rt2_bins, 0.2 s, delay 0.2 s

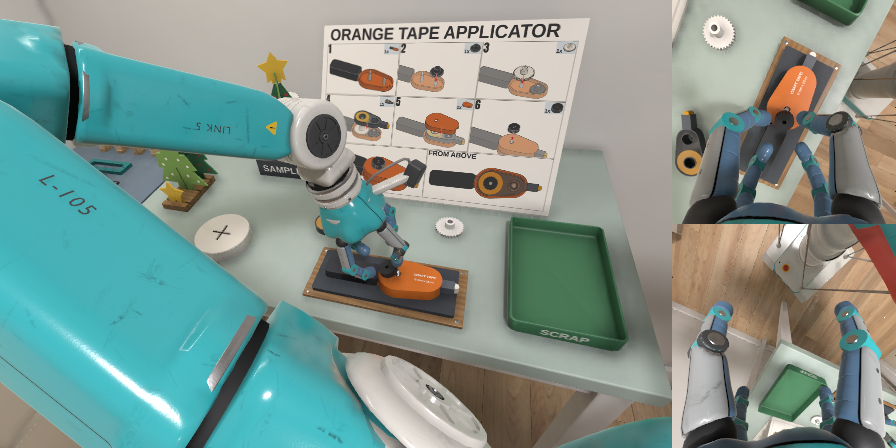R 286 43 152, 0 0 -100, 0 100 0, 126, tips 0 -73 123, 72 0 123, 0 72 123, -72 0 123. L 306 438 76, 22 -25 -94, -8 -97 24, 40, tips 0 27 123, 27 0 123, 0 -27 123, -27 0 123. Camera 17 249 465, 55 49 -68, 57 -81 -12

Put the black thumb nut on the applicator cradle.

0 128 128 128 128 128 128 0 128 128 128 128 128 128 128 128 128 128 128 128 130 126 121 128 128 128 173 128 128 128 128 128 128 128 128 128 128 128 128
